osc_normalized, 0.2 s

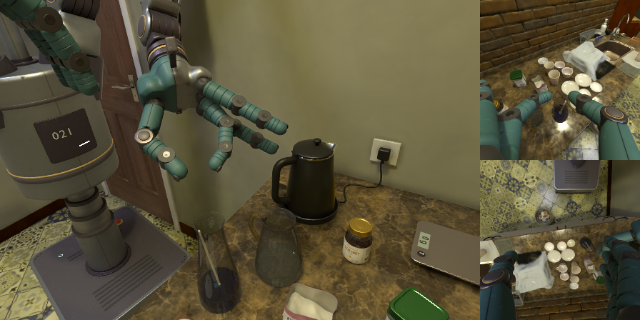R 685 -195 493, 0 0 -100, 0 100 0, 202, tips 0 -119 232, 37 117 235, 0 117 235, -37 117 235. L 777 41 319, 74 -39 -55, -47 -88 0, 38, tips 0 34 232, 37 -159 211, 0 -32 234, -37 -159 211. Camera 1155 -222 581, -61 61 -50, 73 68 -7

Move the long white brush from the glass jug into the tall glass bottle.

[0.001, 0.001, 0.000, 0.000, 0.000, 0.000, -1.00, 0.000, 0.000, 0.000, 0.000, 0.000, 0.000, 0.000, 0.000, 0.000, 0.000, 0.000, 0.000, -0.090, 0.054, 0.091, 0.000, 0.000, 0.000, 0.51, 0.000, 0.000, 0.000, 0.000, -0.007, -0.003, 0.000, 0.000, 0.000, 0.000, -0.007, -0.003]
